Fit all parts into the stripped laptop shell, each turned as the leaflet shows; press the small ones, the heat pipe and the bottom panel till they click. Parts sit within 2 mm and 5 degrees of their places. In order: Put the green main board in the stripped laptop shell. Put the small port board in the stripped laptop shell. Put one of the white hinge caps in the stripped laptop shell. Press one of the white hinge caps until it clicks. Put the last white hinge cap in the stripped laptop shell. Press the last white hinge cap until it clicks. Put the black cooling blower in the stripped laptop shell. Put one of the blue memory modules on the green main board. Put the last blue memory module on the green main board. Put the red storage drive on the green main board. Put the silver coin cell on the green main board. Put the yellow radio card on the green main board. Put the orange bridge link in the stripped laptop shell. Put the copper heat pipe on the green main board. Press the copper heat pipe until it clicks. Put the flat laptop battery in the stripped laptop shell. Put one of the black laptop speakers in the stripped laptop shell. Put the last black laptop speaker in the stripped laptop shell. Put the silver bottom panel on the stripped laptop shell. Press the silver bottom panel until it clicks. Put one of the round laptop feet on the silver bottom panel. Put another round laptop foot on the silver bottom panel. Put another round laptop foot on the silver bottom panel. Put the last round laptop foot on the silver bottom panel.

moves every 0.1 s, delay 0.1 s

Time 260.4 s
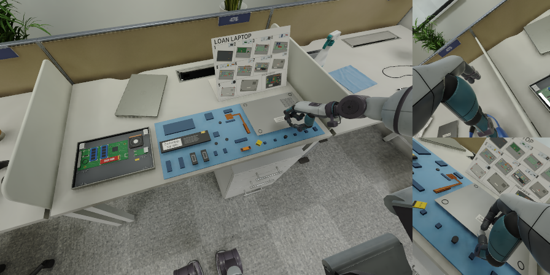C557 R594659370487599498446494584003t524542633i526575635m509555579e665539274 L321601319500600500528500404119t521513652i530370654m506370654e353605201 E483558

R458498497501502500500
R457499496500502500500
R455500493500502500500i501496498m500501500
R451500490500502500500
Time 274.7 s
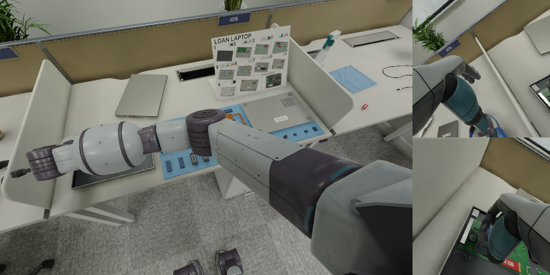C557 R372657327487599503474493596000t524548633i529565636m509556579e500600321 L321601319500600500528500404119t521513652i530370654m506370654e353605201 E483558

R514496502t500501499m500499505
hold
Rm500500502
hold
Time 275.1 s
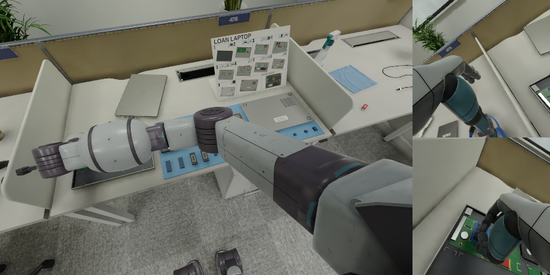C557 R375655328488599503474494596000t524548633i528565635m509555584e503600322 L321601319500600500528500404119t521513652i530370654m506370654e353605201 E483558

hold
hold
Rt500500501i499501502
Rt501490511i497515513m500500502
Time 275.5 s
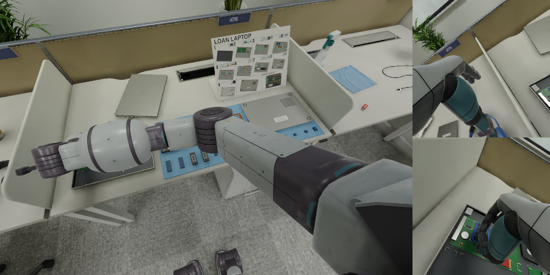C557 R375655328488599503474494596000t524548633i528565636m509555585e503600322 L321601319500600500528500404119t521513652i530370654m506370654e353605201 E483558

Rt498470520i494539521m500500504
Rt498450518i495555514m500500506
Rt496452507i498546502m500500506
Rt501472500
